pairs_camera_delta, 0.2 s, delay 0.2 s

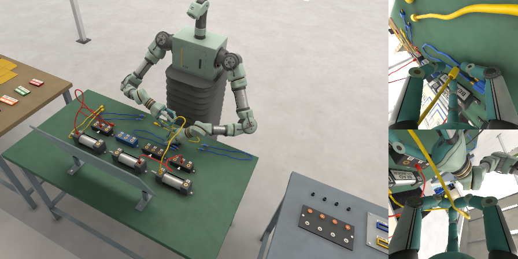R -111 -35 1466, 78 62 -7, 56 -74 -37, 8, tips 0 -12 132, 10 5 132, -11 6 133. L -152 65 1611, -77 29 57, 63 52 59, 36, tips 0 25 147, 22 -13 147, -23 -13 147. Base. Camera 1234, 6 -70 -71

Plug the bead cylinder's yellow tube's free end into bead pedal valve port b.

R: position x=+0 y=+0 z=+0 grip=-8 thumb thumb_x=+0 thumb_y=+3 thumb_z=-2 index index_x=-5 index_y=-2 index_z=-3 middle middle_x=+6 middle_y=-3 middle_z=-4 | L: position x=-1 y=+1 z=+0 rotation rx=+0.0 ry=+0.0 rz=+0.1 grip=-16 thumb thumb_x=+0 thumb_y=-9 thumb_z=+0 index index_x=-8 index_y=+5 index_z=+0 middle middle_x=+6 middle_y=+4 middle_z=+0 | base forward=+0 left=+0 turn_left=+0.0
